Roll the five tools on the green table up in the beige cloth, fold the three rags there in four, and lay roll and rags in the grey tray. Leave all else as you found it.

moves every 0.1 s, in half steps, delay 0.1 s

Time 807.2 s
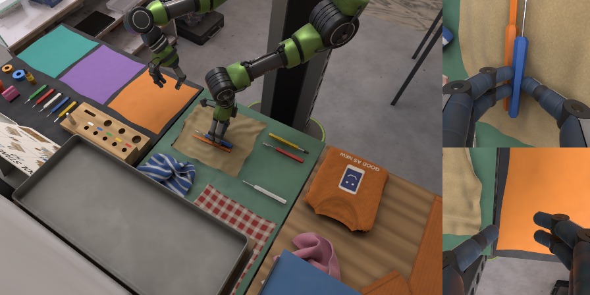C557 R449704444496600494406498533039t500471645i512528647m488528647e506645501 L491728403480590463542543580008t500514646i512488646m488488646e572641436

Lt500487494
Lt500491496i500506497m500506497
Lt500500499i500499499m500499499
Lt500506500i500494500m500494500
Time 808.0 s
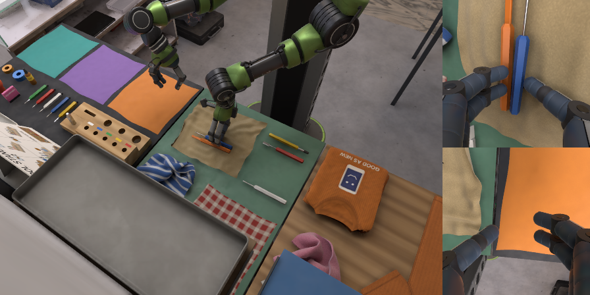C557 R449704444496600494406498533039t500471645i512528647m488528647e506645501 L491728402480591463543542580019t500518645i512481646m488481646e572641436

Lm500501500
Lt500504501i500501500
hold
hold
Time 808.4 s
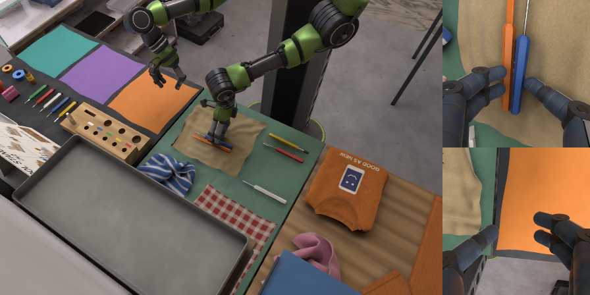C557 R449704444496600494406498533039t500471645i512528647m488528647e506645501 L491728402480591463542542580020t500518645i512481647m488481647e572640435

Lt500504501
L504494501t500505502
L506480502
L509468504
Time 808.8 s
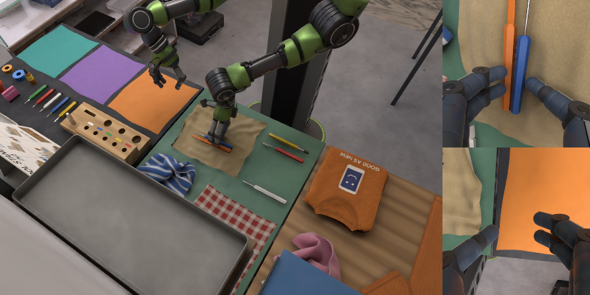C557 R449704444496600494406498533039t500471645i512528647m488528647e506645501 L491727402480591463543542580023t500521646i512481647m488482647e572641436

L511462506t500501500
L523466503503500500500t500498499
L541472496508502496500t500497499
L568476484513504492500
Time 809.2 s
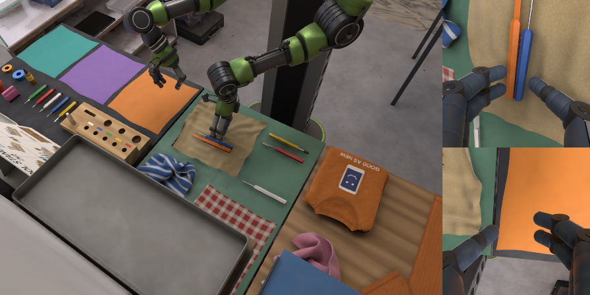C557 R449704444496600494406498533039t500471645i512528647m488528647e506645501 L495721403480591465543541581022t500521646i512481647m488482647e577642437

L596480473516504489500
L617484465516504489500
L623488463514504488500
L618492467513504490500
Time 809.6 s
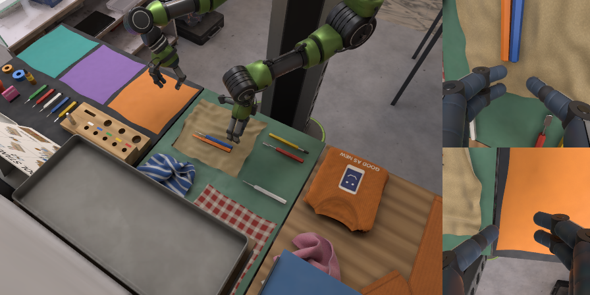C557 R449704444496600494406498533039t500471645i512528647m488528647e506645501 L513718398485595474547530583021t500520646i512481647m488482647e587644438

L607496471510502490500
L598502477508502493500
L591506479506502495500
L587508481506502495500
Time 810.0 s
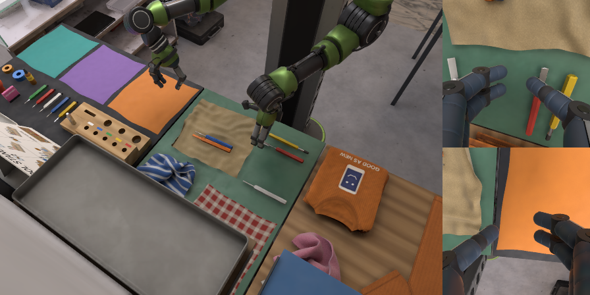C557 R449704444496600494406498533039t500471645i512528647m488528647e506645501 L530718393488597480550523583021t500520646i512481647m488482647e595645442

L585510481
L582514482505500494500
L579516482504500495500
L562516487505500496500
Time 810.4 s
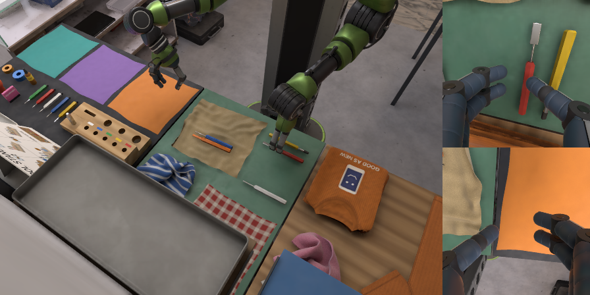C557 R449704444496600494406498533039t500471645i512528647m488528647e506645501 L545720390491598484551519584021t500520646i512481647m488482647e599645445

L538510493
hold
hold
hold
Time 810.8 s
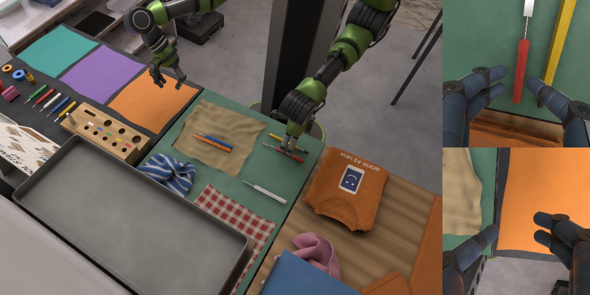C557 R449704444496600494406498533039t500471645i512528647m488528647e506645501 L549722389491598485551517584021t500520646i512481647m488482647e600645446

L504514498506500495500t500499500
L508528496514500491500
L506536495516500489500
L504532498513500492500
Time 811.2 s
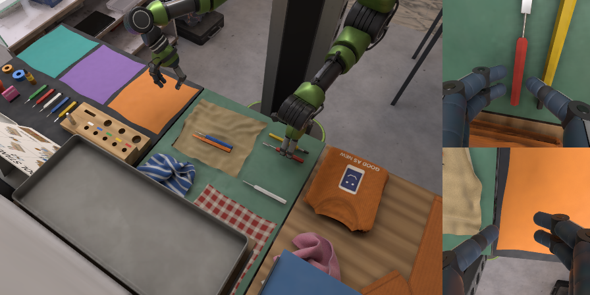C557 R449704444496600494406498533039t500471645i512528647m488528647e506645501 L550726388495599491552510585020t500519646i512481647m488482647e596645442

L502526501509500494500
L502520501
L502512501504500498500
hold
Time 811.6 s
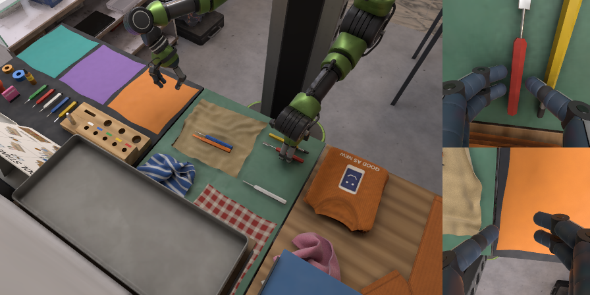C557 R449704444496600494406498533039t500471645i512528647m488528647e506645501 L550729388498600496552505585020t500519645i512481647m488482647e594645439

hold
hold
Lt500497500i500505500m500504500
Lt500496500m500505500
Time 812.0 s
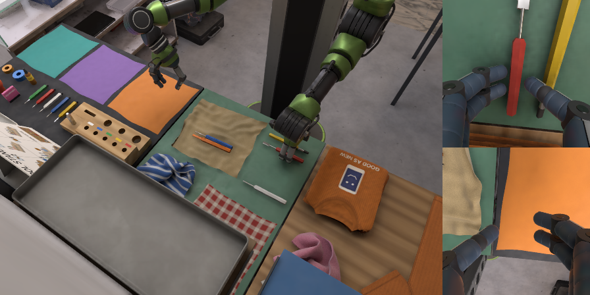C557 R449704444496600494406498533039t500471645i512528647m488528647e506645501 L550729388498600497552504585019t500518645i512482647m488482647e593645438

L500504500i500505500m500505500
Lt500496500i500506500m500505500
Lt500496501i500506500m500505500
Lt500501500i500501499m500501499
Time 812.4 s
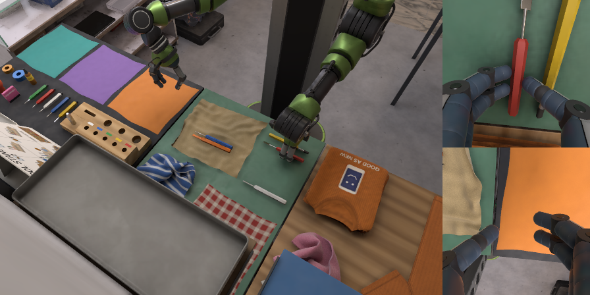C557 R449704444496600494406498533039t500471645i512528647m488528647e506645501 L550729388498600497552504585011t500515645i512487647m488486647e593645438

Lt500496498i500504498m500504498
Lt500491495i500507496m500507496
Lt500487494i500509496m500509496
Lt500488496
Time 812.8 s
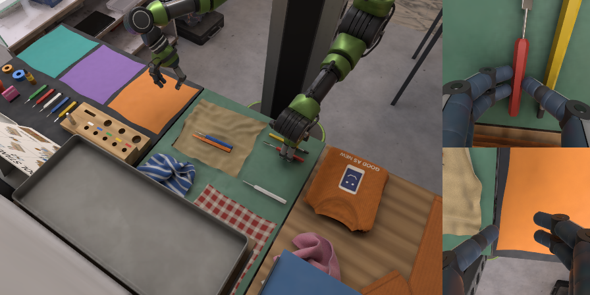C557 R449704444496600494406498533039t500471645i512528647m488528647e506645501 L550730388498600496552504585009t500514644i512488646m488488646e593645438

Lt500489496
hold
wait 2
L500486503495500504500
L499472504488498506500
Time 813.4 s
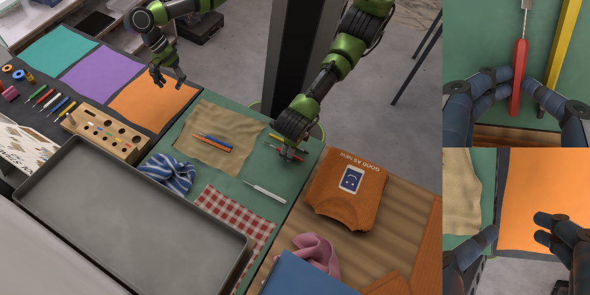C557 R449704444496600494406498533039t500471645i512528647m488528647e506645501 L550730388498600496552504585008t500514644i512488646m488488646e594645439

L498462506484498508500
L495464506483498510500
L486470509486498509500
L470478513487498508500
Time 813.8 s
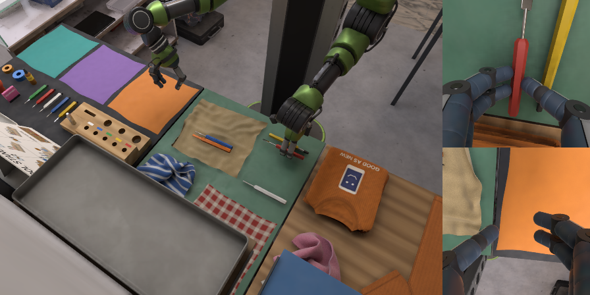C557 R449704444496600494406498533039t500471645i512528647m488528647e506645501 L549724389494599487551514585008t500514644i512488646m488488646e599645445

L451482518490498507500
L431484521490498507500
L415486526490498507500
L407488530490498507500
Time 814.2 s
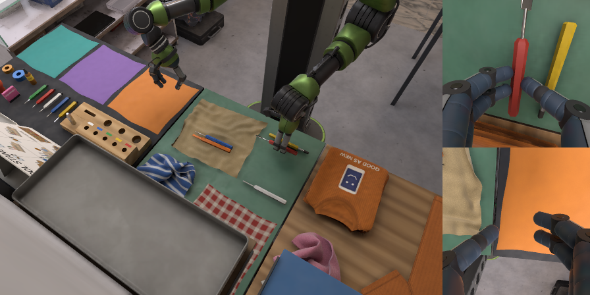C557 R449704444496600494406498533039t500471645i512528647m488528647e506645501 L540721391490598480549522584008t500514644i512488646m488488646e598645445

L406490531490500507500
L409494531491500508500
L410498530491500508500
L413502529491498508500
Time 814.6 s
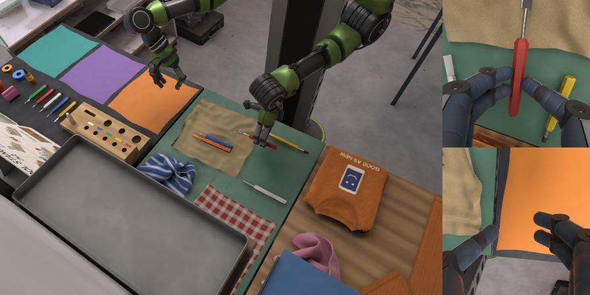C557 R449704444496600494406498533039t500471645i512528647m488528647e506645501 L526719396487596475548528583008t500514644i512488646m488488646e595645442

L410504530491498508500
L407506530491498508500
L409510531492498507500
L417512530492498507500
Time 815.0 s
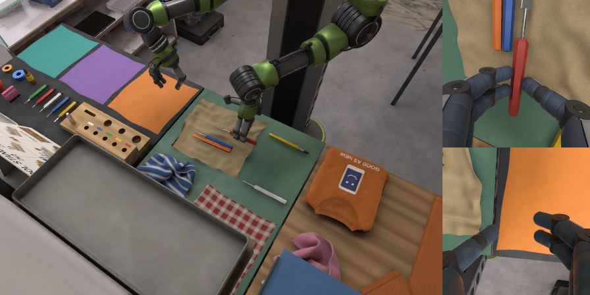C557 R449704444496600494406498533039t500471645i512528647m488528647e506645501 L510720400484594469545535582008t500514644i512488646m488488646e587644439

L433512525492498507500
L451512518491500508500
L470512510494500505500
L485514506
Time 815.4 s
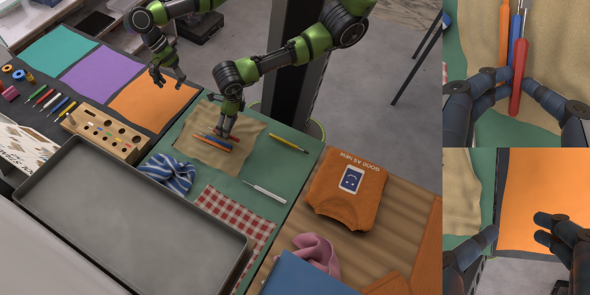C557 R449704444496600494406498533039t500471645i512528647m488528647e506645501 L496723405480591464543541580008t500514644i512488646m488488646e578642438

L493516502
L496518502
L497518500
L500518500
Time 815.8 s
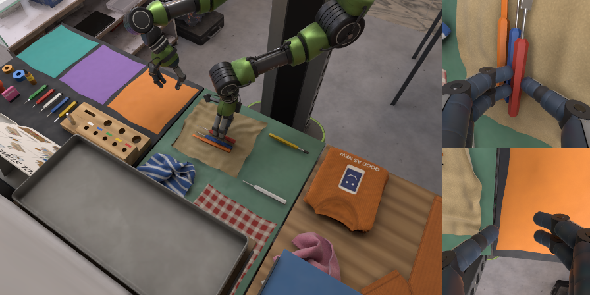C557 R449704444496600494406498533039t500471645i512528647m488528647e506645501 L494726405480591463543542580008t500514644i512488646m488488646e576642437

L502512501
hold
L502502501
hold
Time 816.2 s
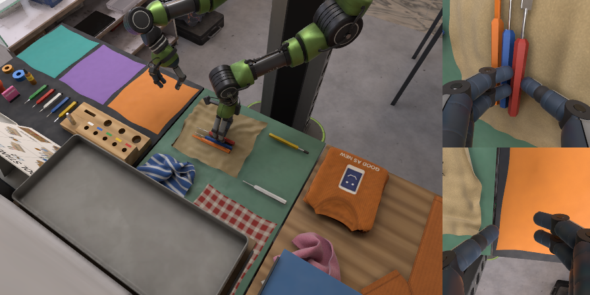C557 R449704444496600494406498533039t500471645i512528647m488528647e506645501 L494728405480591463543542580008t500514644i512488646m488488646e575642437

hold
hold
hold
hold
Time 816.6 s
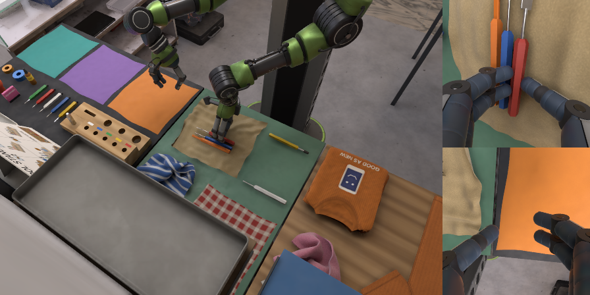C557 R449704444496600494406498533039t500471645i512528647m488528647e506645501 L494728405480591463543542580008t500514644i512488646m488488646e575642437

Lt500491497i500508497m500507497
Lt500497499i500502499m500502499
Lt500503501i500496500m500496500
Lt500506501i500494500m500494500
Lt500506501i500494500m500494500
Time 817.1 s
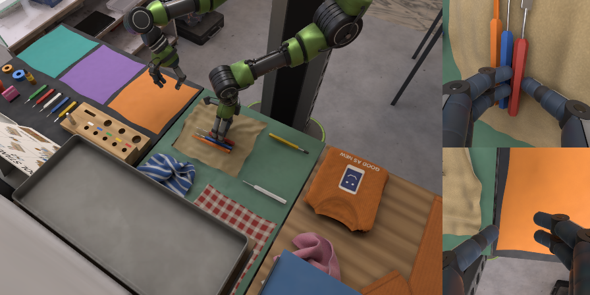C557 R449704444496600494406498533039t500471645i512528647m488528647e506645501 L494728405480591463543542580012t500515645i512486646m488486646e575642437

Lt500506501m500496501
hold
Lt500505501
hold
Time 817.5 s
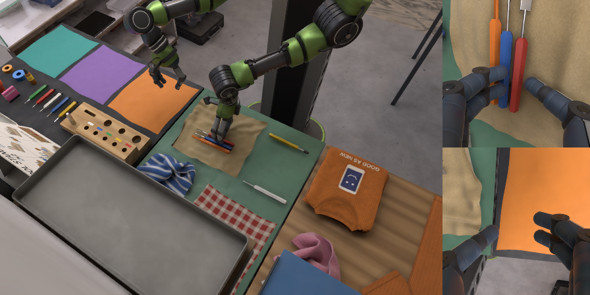C557 R449704444496600494406498533039t500471645i512528647m488528647e506645501 L493728405480591463543542580020t500518645i512481646m488481647e575642437

hold
L506486502t500504502m500501500
L508472503i500501500
L511464506
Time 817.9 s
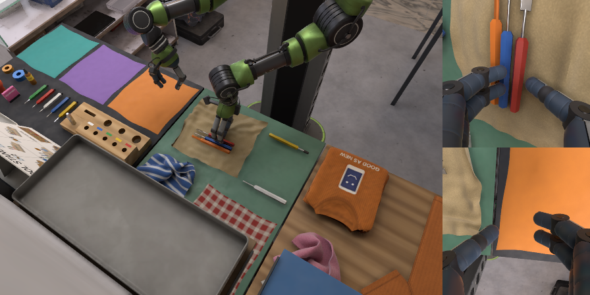C557 R449704444496600494406498533039t500471645i512528647m488528647e506645501 L494727405480591463543542580023t500521646i512481646m488481647e576642437

L516464505t500498500
L530470503505500496500t500497499
L550474497510502493500
L578480494514504491500
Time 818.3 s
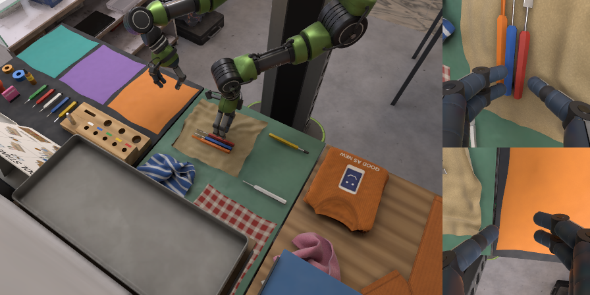C557 R449704444496600494406498533039t500471645i512528647m488528647e506645501 L496722406480591464543541580022t500521646i512482646m488482647e579643438

L600482488516504489500
L614486486516504489500
L614490486516504489500
L606496490512504491500
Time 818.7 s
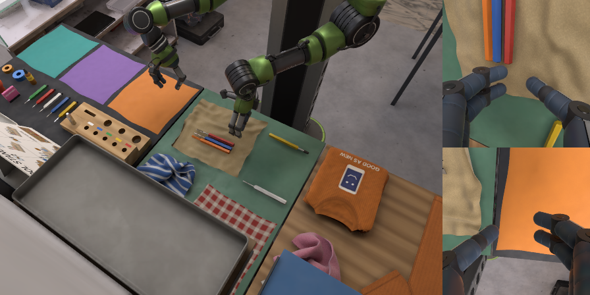C557 R449704444496600494406498533039t500471645i512528647m488528647e506645501 L514718404485595474547530583021t500520646i512482646m488482647e592645441

L593500493508504493500
L585502494505502494500
L582506494504502495500
L582508494504502495500
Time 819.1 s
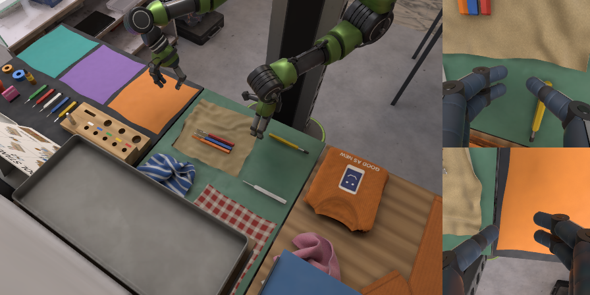C557 R449704444496600494406498533039t500471645i512528647m488528647e506645501 L530718403488597480550524583021t500520646i512482646m488482647e600645446

L579512495504504495500
L575514497504504495500
L570518498504502495500
L547514501
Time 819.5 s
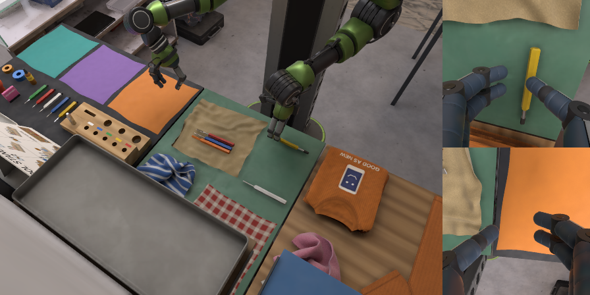C557 R449704444496600494406498533039t500471645i512528647m488528647e506645501 L543720402490598482552520583021t500520646i512482646m488482647e606644451

L523508500501500498500
hold
L502500501
L502498501
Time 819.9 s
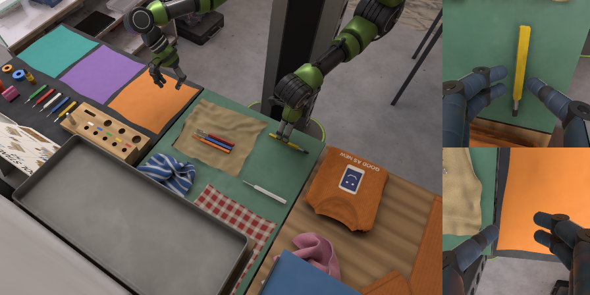C557 R449704444496600494406498533039t500471645i512528647m488528647e506645501 L548722402491598483553519583021t500520646i512482646m488482647e606644452

L502500501501500498500t500499500
L502514497509500494500
L502528494517500490500
L500536493517500490500
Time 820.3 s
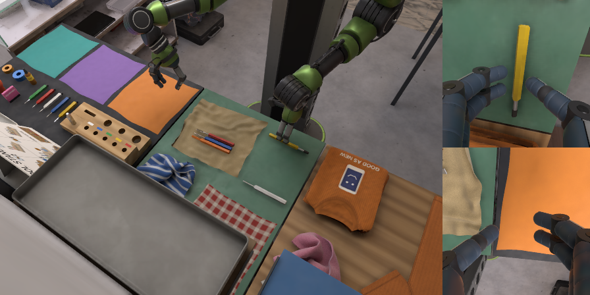C557 R449704444496600494406498533039t500471645i512528647m488528647e506645501 L548724401494599488553514584020t500519646i512482646m488482647e604645449

L500532497513500492500
L500526500509500494500
L502518501508500496500
L503512502
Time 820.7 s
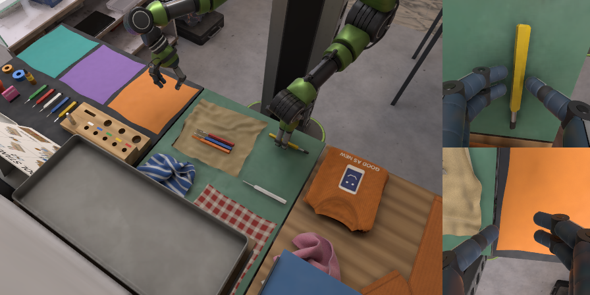C557 R449704444496600494406498533039t500471645i512528647m488528647e506645501 L548729401498600495554505584020t500519646i512482646m488482647e599645445

hold
Lt500501500
hold
hold
Lt500497501i500504501m500505500
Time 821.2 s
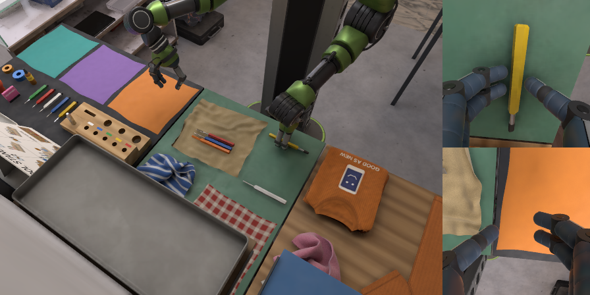C557 R449704444496600494406498533039t500471645i512528647m488528647e506645501 L548729401498600496554504584019t500518645i512482646m488482647e598645444

hold
Lt500496501i500505500m500506500
Lt500495500i500506500m500506500
Lt500495500i500506500m500506500
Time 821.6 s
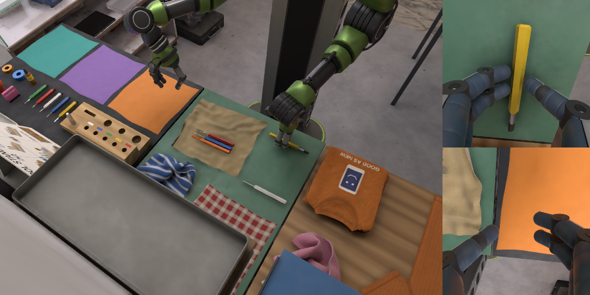C557 R449704444496600494406498533039t500471645i512528647m488528647e506645501 L548729401498600497554504584012t500516646i512487647m488487647e598645444

Lt500499500i500506500m500501500
Lt500496498i500503498m500504498
Lt500491496i500506496m500507496
Lt500486494i500509495m500510495
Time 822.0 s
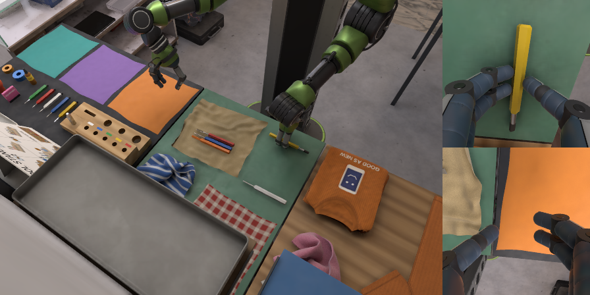C557 R449704444496600494406498533039t500471645i512528647m488528647e506645501 L548729401498600497554504584010t500515645i512488647m488488647e598645444

Lm500510496
hold
hold
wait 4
L500488503495498504500
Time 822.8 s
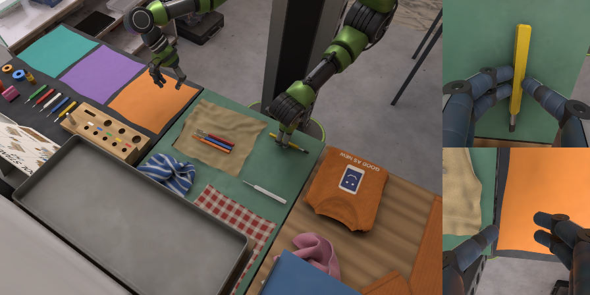C557 R449704444496600494406498533039t500471645i512528647m488528647e506645501 L548730401498600496554504584008t500514645i512489646m488489646e598645444

L500474503488496506500
L498464506483494510500
L495464506483494510500
L483470510486496509500
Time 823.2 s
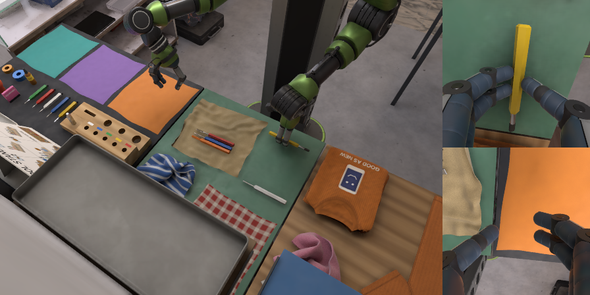C557 R449704444496600494406498533039t500471645i512528647m488528647e506645501 L547725401494599488551513585008t500514645i512489646m488489647e603645449

L470476510488498509500
L446480512490498507500
L428484516490498507500
L410486517490498507500
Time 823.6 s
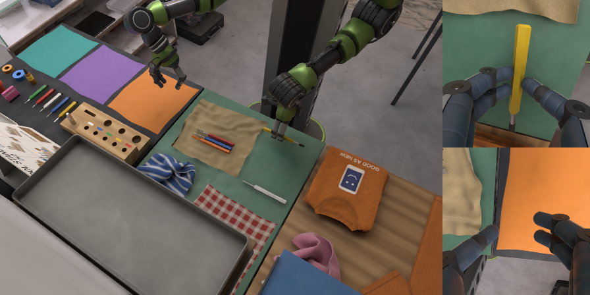C557 R449704444496600494406498533039t500471645i512528647m488528647e506645501 L539721403491598481549521585008t500514645i512489646m488489647e604645449

L400488519490500507500
L399492521490500507500
L399494521490500507500
L403498522491498508500
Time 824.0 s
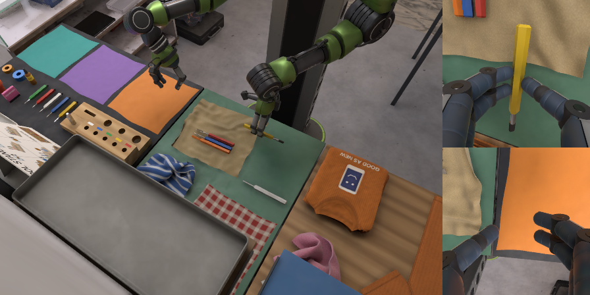C557 R449704444496600494406498533039t500471645i512528647m488528647e506645501 L522720406487596475548528583008t500514645i512489646m488489647e596645444

L404500520491498508500
L401502521491498508500
L399506521492498507500
L403508522492498507500
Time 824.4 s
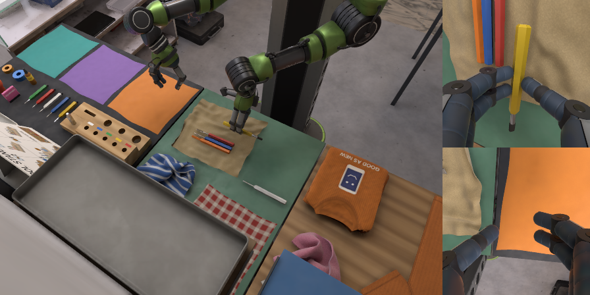C557 R449704444496600494406498533039t500471645i512528647m488528647e506645501 L504720409484594469545535582008t500514645i512489646m488489647e585644440

L411510521492498507500
L430510517491500508500
L448510513491500508500
L470512507
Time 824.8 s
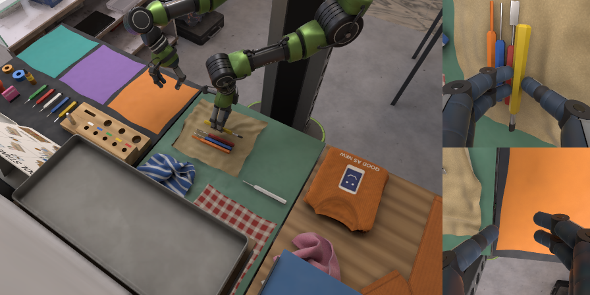C557 R449704444496600494406498533039t500471645i512528647m488528647e506645501 L490722412481591464543541580008t500514645i512489646m488488647e575642439

L484514505
L492514501
L496516502
L499518502
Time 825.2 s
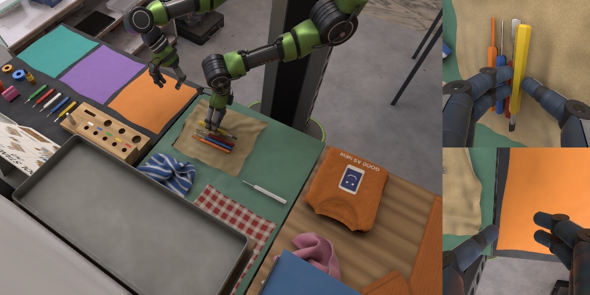C557 R449704444496600494406498533039t500471645i512528647m488528647e506645501 L488725412480591463543542580008t500514645i512489646m488488647e572641438

L499520502
hold
L502506501
hold
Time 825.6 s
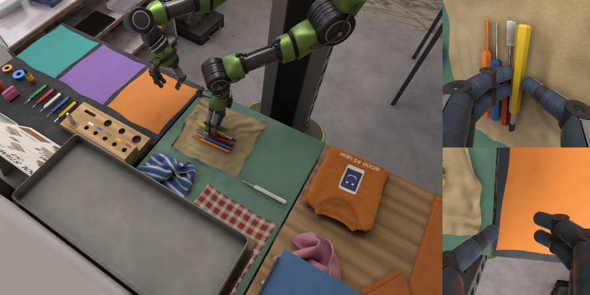C557 R449704444496600494406498533039t500471645i512528647m488528647e506645501 L487728413480591463543542580008t500514645i512489646m488488647e570640438

hold
hold
hold
L503498500t500489496i500510496m500511495
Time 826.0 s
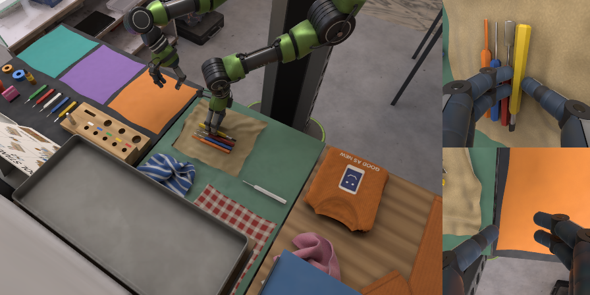C557 R449704444496600494406498533039t500471645i512528647m488528647e506645501 L487728413479591463543542580008t500514645i512489646m488489647e570640438

hold
hold
hold
hold
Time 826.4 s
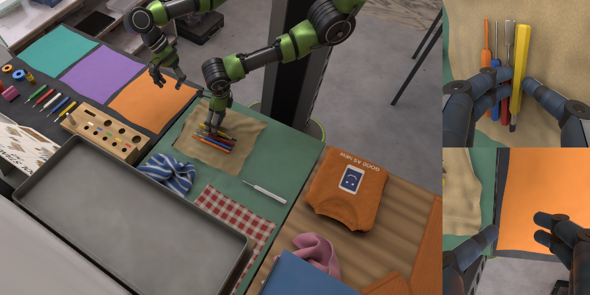C557 R449704444496600494406498533039t500471645i512528647m488528647e506645501 L487728412480591463543542580008t500514645i512489646m488489646e570640438

hold
hold
hold
hold
